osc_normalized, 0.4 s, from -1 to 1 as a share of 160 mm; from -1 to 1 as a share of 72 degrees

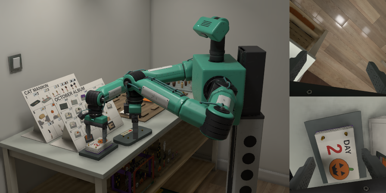R 650 112 80, 0 0 -100, 85 -52 0, 85. L 457 408 251, 0 0 -100, 0 100 0, 110. Base. Camera 453 1839 876, -2 -95 -32, -100 2 0

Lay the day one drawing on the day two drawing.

[-0.283, -0.516, 0.004, 0.000, -0.004, 0.000, -0.55, 0.000, -0.003, 0.001, 0.000, 0.000, 0.000, -1.00, 0.000, 0.000, 0.000]
